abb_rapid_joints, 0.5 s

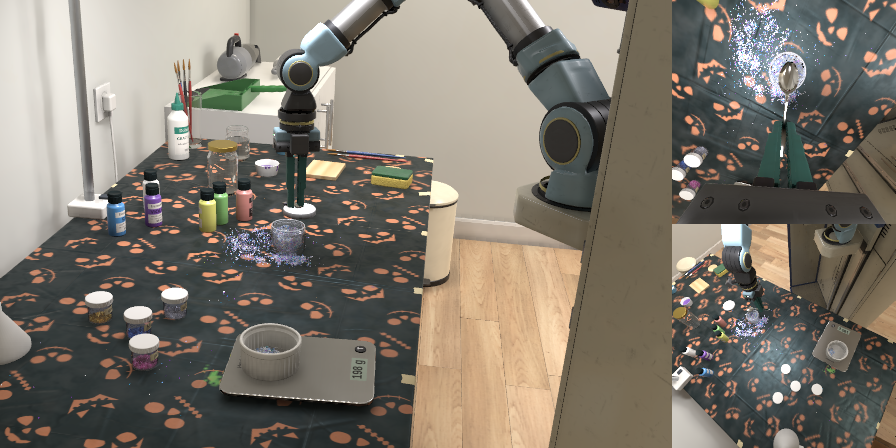R joints 94 45 47 108 -39 47 -92, 424 -556 132, 3 6 -100, -91 42 0, 7. Torso joints 661. Camera 1222 587 663, -57 -73 -38, -80 60 5
MoveAbsJ [93.8,45.0,46.8,107.9,-39.2,47.2,-91.9], vmax, fine, tool0;
g_MoveTo 6.6;
Set_torso [661.3];

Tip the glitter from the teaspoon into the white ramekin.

MoveAbsJ [94.0,45.0,46.7,107.8,-39.2,47.2,-92.2], vmax, fine, tool0;
g_MoveTo 0.0;
